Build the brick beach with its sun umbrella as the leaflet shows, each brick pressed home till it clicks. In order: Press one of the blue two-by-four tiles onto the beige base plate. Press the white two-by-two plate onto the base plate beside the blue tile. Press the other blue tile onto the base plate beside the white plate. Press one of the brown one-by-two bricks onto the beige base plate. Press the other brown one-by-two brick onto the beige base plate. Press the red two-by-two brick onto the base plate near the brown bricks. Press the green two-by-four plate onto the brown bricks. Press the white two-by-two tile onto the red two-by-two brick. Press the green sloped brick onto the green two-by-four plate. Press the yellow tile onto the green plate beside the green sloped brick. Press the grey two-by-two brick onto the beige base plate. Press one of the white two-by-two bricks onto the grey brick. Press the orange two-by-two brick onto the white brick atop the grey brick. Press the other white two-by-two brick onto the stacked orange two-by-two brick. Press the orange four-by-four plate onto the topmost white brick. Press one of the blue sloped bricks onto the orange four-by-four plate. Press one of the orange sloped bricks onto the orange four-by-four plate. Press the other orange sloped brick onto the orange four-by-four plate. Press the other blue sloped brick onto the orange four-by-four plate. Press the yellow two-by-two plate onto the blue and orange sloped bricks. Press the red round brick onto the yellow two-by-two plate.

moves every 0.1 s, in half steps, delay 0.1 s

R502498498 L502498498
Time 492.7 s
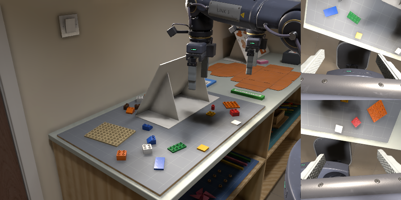C523 R598589527500600500545500589110e673523503 L535578464500600500545500589110e578525398

R502496498 L502496498
R500486498e500488500 L500486498e500488500
R500474498e498474500 L500474498e500474500
R502464498e498462500 L502464498e500464500
R502454498e500460500 L502454498e500460502
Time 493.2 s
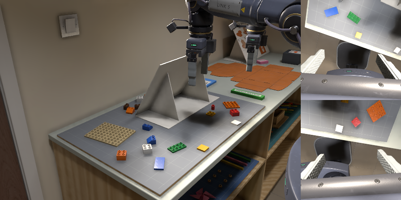C523 R598586527500600500545500589110e673520503 L535575464500600500545500589110e578523398

R502446498e500460502 L502448498e500460502
R502452498e500460502 L502454498e498460502
R500456498e498460500 L500456498e498460502
R500460498e498460500 L500460498e500460500
R502460498e500460500 L502460498e500460500
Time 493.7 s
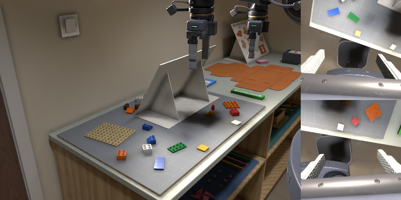C523 R598572527500600500545500589110e673509503 L535561464500600500545500589110e578512399

R502460498e500460500 L502460498e500460500
R502458498e500458500 L502456498e500458500
R502458498e498460502 L502458498e500460500
R502460498e498460502 L500460498e500462500
R500460498e498460500 L500462498e498460500
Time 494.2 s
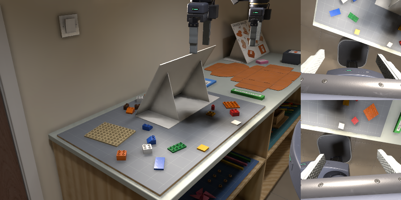C523 R598561527500600500545500589110e673498503 L535550464500600500545500589110e579500399

R500460498e498460500 L502462498e498460500
R502458498e500460500 L502458498e500460500
R502460498e500460500 L502458498e500460500
R502462498e498458500 L502460498e500458500
R502470498e498458502 L502470498e500460500
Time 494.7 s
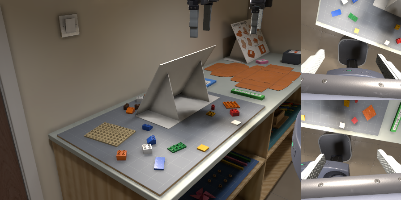C523 R598551527500600500545500589110e673487503 L535540464500600500545500589110e578489399

R502482498e498472502 L502482498e500472500
R500492498
hold
hold
hold
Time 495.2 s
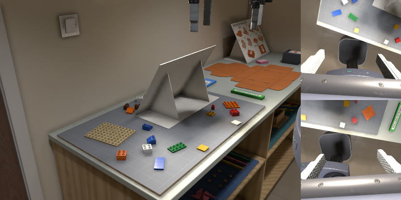C523 R598547527500600500545500589110e672481503 L535536464500600500545500589110e578483398

hold
B500498504
B499494512
B498489524
B497483535
B497479544
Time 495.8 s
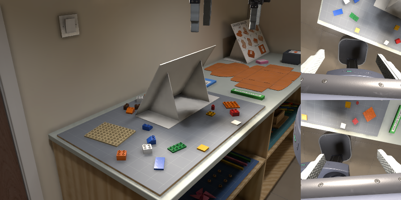C523 R595547527500600500542500591110e671481506 L535536461500600500542500591110e581483398

L502498500 B497474554
B497471561
B496468568
B496465574
B496464575
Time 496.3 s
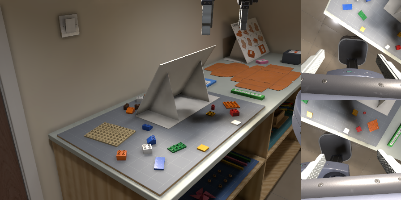C523 R583547526500600500521500598110e661481522 L538536449500600500521500598110e596483397

B496463577
B496464576
B496464575
B496466571
B497469564
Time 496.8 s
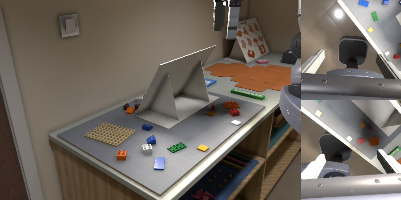C523 R567547521500600500492500600110e642481540 L546536434500600500492500600110e617483401

B497472560
B497476550
B497481541
B498486530
B498491519
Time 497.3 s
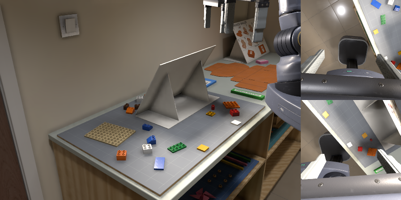C523 R556547514500600500471500596110e626481548 L554536425500600500471500596110e631483408

hold
hold
R504498498
hold
hold
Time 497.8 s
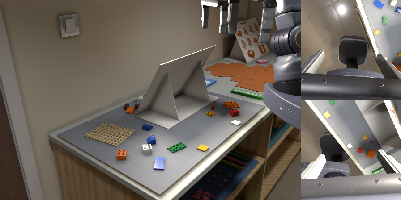C523 R555547513500600500468500595110e624481550 L556536424500600500468500595110e633483409

hold
R500500502500504500500
R490500507498512500500
R475502519496524498500
R460506532496540496500
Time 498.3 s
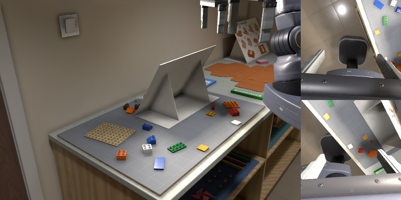C523 R554547514500600499472501596110e623481549 L556536424500600500468500595110e633483409

R445510547496554496500
R434514564494564494500
R429522584494576494500e444512499
R428530604496584494500e441518509
R429536626496592494500e437524514
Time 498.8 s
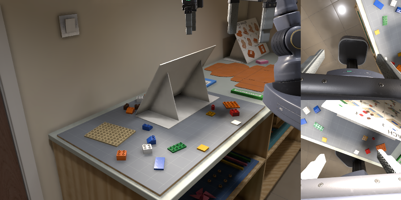C523 R538551529504600493526505596110e612482548 L556536424500600500468500595110e633483409

R435542646498598494500e437530522
R451548661502598494500e442536531
R470552673504598496500e448542539
R487556686506600496500e455548547
R507554683508596496500e463550552
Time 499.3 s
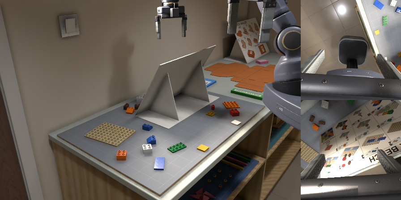C523 R522563570502599489593502537110e595491555 L556536424500600500468500595110e633483409

R526550672508586496500e473548553
R539546661508580496500e481548551
R548540643510570499500e489544547
R547532615510556499500e498538540
R545522591508546498500
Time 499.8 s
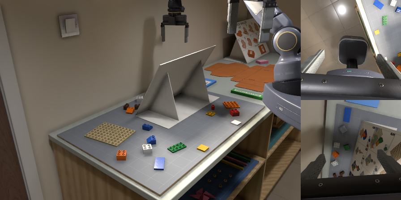C523 R530578620500600496589498454110e589505569 L556536424500600500468500595110e633483409

R536516564506534500500
R522508535504518500500
R513502515
hold
R502498498
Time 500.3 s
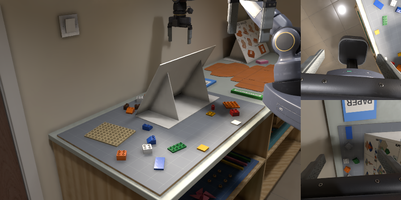C523 R537582632500600500577500436110e589510575 L556536424500600500468500595110e633483409

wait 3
R504496498
R504496496
R504496496
hold
hold
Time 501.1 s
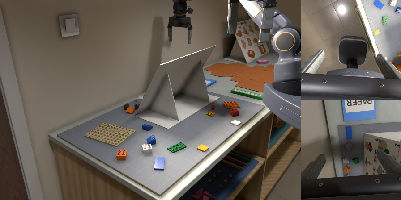C523 R537582632500600500577500436110e589509575 L556536424500600500468500595110e633483409

R502504500500500500460
R502514500500500500460
R502532500500502500460
R502548502
R500566502500500502460
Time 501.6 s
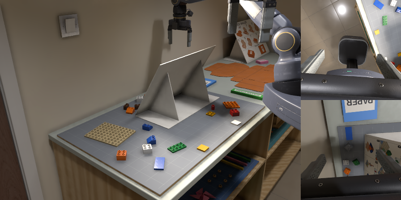C523 R537585632500600500577500436108e588511575 L556536424500600500468500595110e633483409

R498576502500500502460
R500586502500500500467
R498590502
R498590502
R500590502
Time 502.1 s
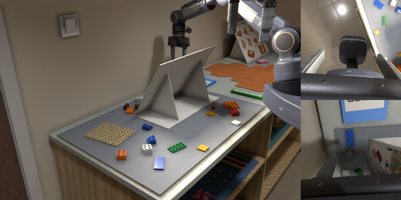C523 R536610633500600500577499436053e584519579 L556536424500600500468500595110e633483409

R500586502
R500582502e491552520
R502570500
R502552500
R500534500
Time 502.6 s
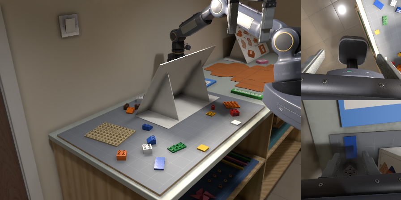C523 R535633634500600500577499436046e581533584 L556536424500600500468500595110e633483409

R502520500
hold
hold
hold
R502498498
R502500498
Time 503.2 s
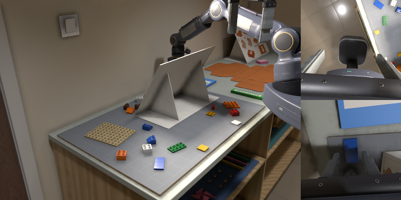C523 R535637634500600500577500436046e580536585 L556536424500600500468500595110e633483409

R502506496
R502514496
R502524496
R502526498
R502518498
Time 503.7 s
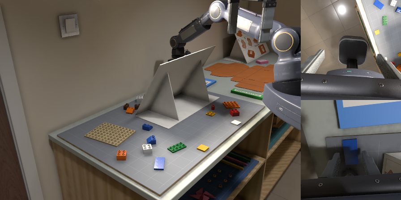C523 R535640633500600500577500436046e579538585 L556536424500600500468500595110e633483409

R502508500
hold
hold
R502498498500500500460
R502498498500500500460
R502498498500500500460
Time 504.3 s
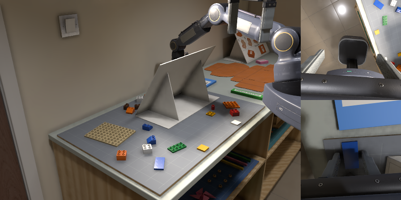C523 R535643634500600500577500436046e579541585 L556536424500600500468500595110e633483409

hold
R502496498500500500468
hold
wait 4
R502490498
R502480498
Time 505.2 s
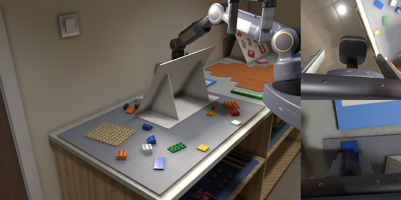C523 R535643633501600500577499436031e579541585 L556536424500600500468500595110e633483409

R502462500
R502450500
R504446498
R504448498
R502458498
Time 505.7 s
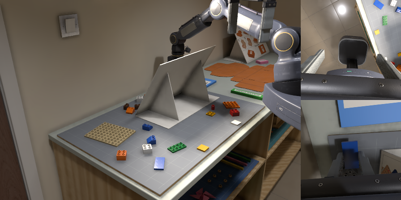C523 R535635634500600500577500436031e580534584 L556536424500600500468500595110e633483409

R502472498
hold
R502494500
hold
R502498498
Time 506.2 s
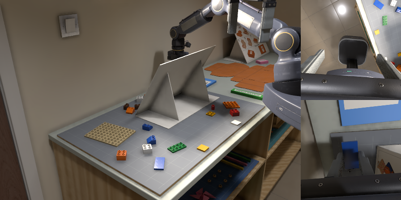C523 R535627634501600500577499436031e581530583 L556536424500600500468500595110e633483409

B501501501
B508504506
B521511516
B535518525
R496496492502500500500 B542522531
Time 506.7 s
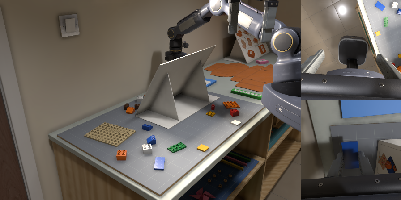C523 R532627630500600499577499437031e575530577 L555536421500600500467500594110e631483405

B543523532
B538520528
B527514520
B513506510
B509503507
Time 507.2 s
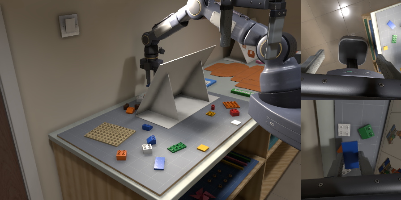C523 R498627594500600500584500446031e550530551 L544536389500600500456500590110e624483385

B520507514
B535513524
B545517531
B547517532
B540515527
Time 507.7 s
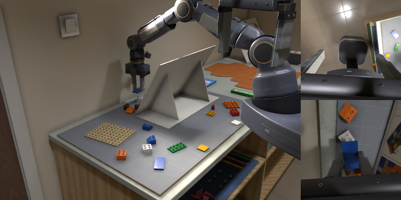C523 R478627573500600500588500452031e533529532 L540536372500600500450500586110e618483372

B529511520
B514505510
hold
hold
hold
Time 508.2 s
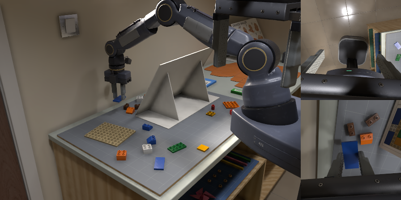C523 R462627553500600500590500457031e519529516 L536536356500600500445500583110e614483361

hold
hold
hold
R502498500
hold
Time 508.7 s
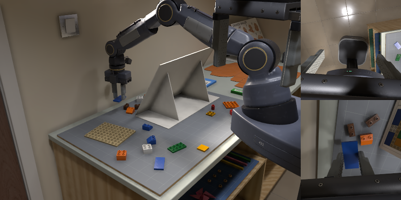C523 R462627553500600500591500458031e519530516 L535536356500600500445500583110e614483361

hold
R499498490500492500500
R493498476500482500500
R485496455500466500500
R478496437500452500500
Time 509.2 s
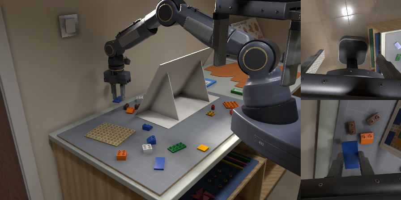C523 R461627550500600500593500464031e519529515 L536536356500600500445500583110e614483361

R472498422500442500500
R469498416500436500500
R467498410500432500500
R469498412500434502500
R467498410500432502500
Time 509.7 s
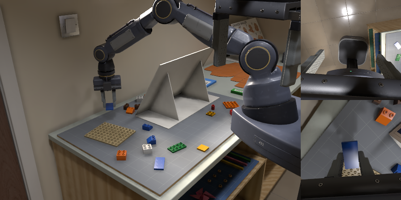C523 R453627532500600500599500512031e515527507 L536536356500600500445500583110e614483361

R467500412500434500500
R469510414500436500500
R469520416500436500500
R474530430500446500500
R483536449500462500500
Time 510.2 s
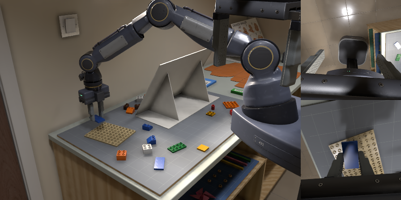C523 R444629507500600500572500569031e510530499 L536536356500600500445500583110e614483361

R492530471500478502500
R497518486500490502500
R500506496
R502500498
hold
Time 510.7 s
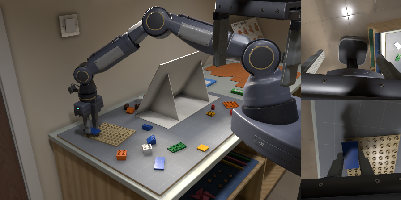C523 R439637498500600500551500586031e506536495 L536536356500600500445500583110e614483361

hold
R506508500
R508518498
R506518498
R504510498
R502502502
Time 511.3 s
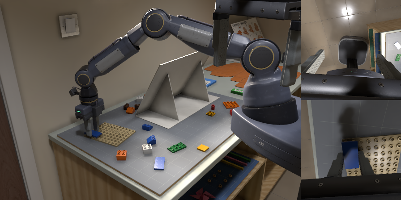C523 R440640497500600500552500586031e506538495 L536536356500600500445500583110e614483361

R500500504
hold
R500500498
R502502496
R504502496
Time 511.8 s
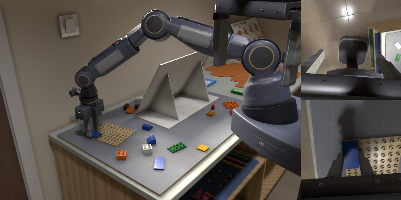C523 R440641498500600500552500586031e506539496 L536536356500600500445500583110e614483361

R504504498e500508508
R504508498e500512508
R504510498e498512502
Re498510502
hold
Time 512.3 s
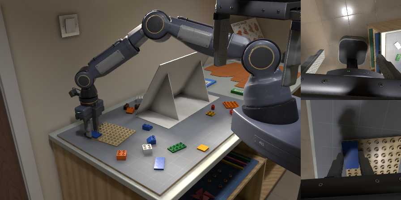C523 R440641498500600500551500586031e506539496 L536536356500600500445500583110e614483361

hold
R504504500498500500510
R504498500498500500507
R504498500500500500500
hold
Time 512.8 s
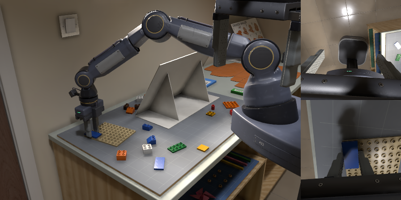C523 R440641498500600500551500586031e506539497 L536536356500600500445500583110e614483361

hold
R502494500
R502490500
R502484500
R502484500
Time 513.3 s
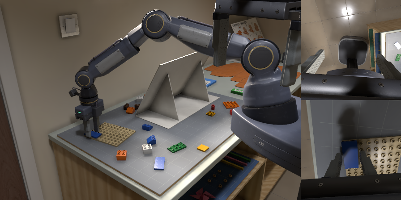C523 R440641498500600500551500586038e506539497 L536536356500600500445500583110e614483361

R502486500
hold
hold
hold
R502498498500500500497
R502502500
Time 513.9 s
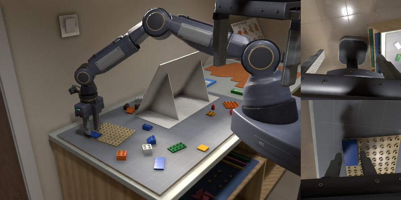C523 R440638498500600500551500586038e507537497 L536536356500600500445500583110e614483361

R502504500
hold
hold
R504498500500500500477
hold
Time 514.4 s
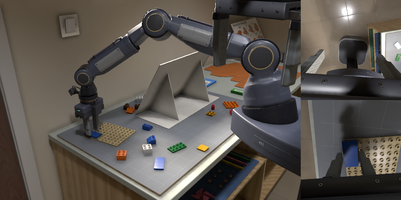C523 R440639498500600500551500586035e506538497 L536536356500600500445500583110e614483361

hold
R502498498
hold
R502504498
R502510500
R502516500
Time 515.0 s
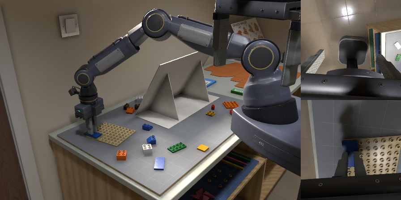C523 R440640498500600500551500586012e506538497 L536536356500600500445500583110e614483361

R502522500
R502524500
hold
hold
hold
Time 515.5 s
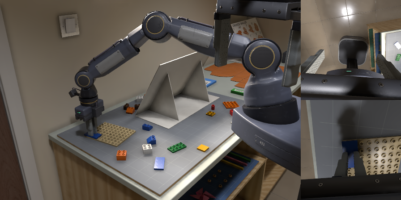C523 R440641498500600500551500586012e506540497 L536536356500600500445500583110e614483361

R502522502
R502524502
hold
hold
R502512500
R502498502
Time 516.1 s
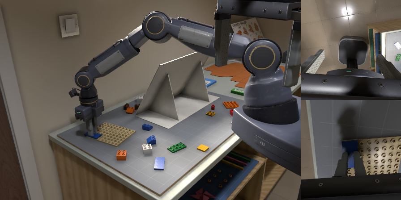C523 R440641498500600500551500586012e506540497 L536536355500600500445500583110e614483361

R504472502
R508446508500500502534
R520446527500502502500
R531466550502502502500
R544484575504502504500
